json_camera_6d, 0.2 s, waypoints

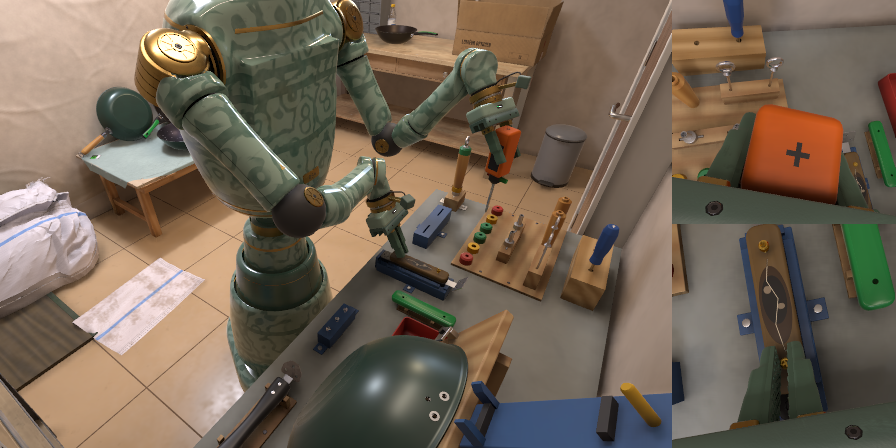R 162 66 961, 40 87 29, -56 48 -68, 8. L 385 -154 874, 36 93 3, -82 33 -46, 42. Base. Camera 700, 0 -80 -60
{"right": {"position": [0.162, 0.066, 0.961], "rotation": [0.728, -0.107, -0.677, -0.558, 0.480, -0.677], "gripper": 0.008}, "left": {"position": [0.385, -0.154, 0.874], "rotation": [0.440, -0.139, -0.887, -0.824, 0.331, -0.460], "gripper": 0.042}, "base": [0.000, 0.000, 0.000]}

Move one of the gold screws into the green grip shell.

{"right": {"position": [0.162, 0.062, 0.957], "rotation": [0.728, -0.109, -0.677, -0.558, 0.479, -0.677], "gripper": 0.005}, "left": {"position": [0.384, -0.154, 0.874], "rotation": [0.440, -0.138, -0.887, -0.824, 0.332, -0.460], "gripper": 0.032}, "base": [0.000, 0.000, 0.000]}
